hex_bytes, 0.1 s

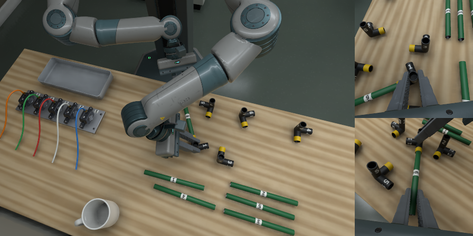R -24 720 381, 13 77 -63, -98 0 -20, 15. L 12 698 205, 54 84 -2, -3 0 -100, 20. Camera 737, -6 91 40, 100 7 0

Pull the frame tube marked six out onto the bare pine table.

7E67FE7E88047D7800FFF7FD80F80D7E080B7EBFFB
